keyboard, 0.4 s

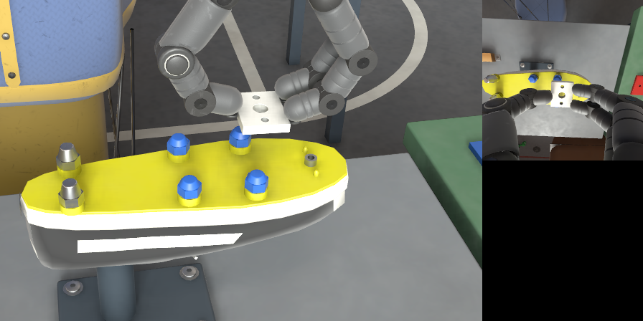R 31 355 525, -1 100 0, 98 1 20, 30, tips 0 -28 159, 15 24 161, -15 24 161. Camera 568, 2 61 79, 100 -4 0

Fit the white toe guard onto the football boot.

> d37 f27 w2 x14
